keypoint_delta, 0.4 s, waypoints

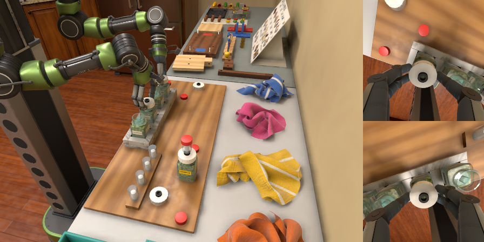R -145 524 777, -1 100 -1, -46 -2 -89, 46, tips 0 -33 145, 12 31 146, -12 31 146. L -101 524 951, 0 100 1, 4 1 -100, 46, tips 0 32 145, 12 -31 146, -12 -32 147. Base. Camera 650, -2 63 78, 100 3 0

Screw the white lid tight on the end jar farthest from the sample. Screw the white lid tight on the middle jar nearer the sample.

R499501498518498470491500535t500511498i500493498m500492499 L501500500470499520526500477t500489498i500507498m500509499 B500500500
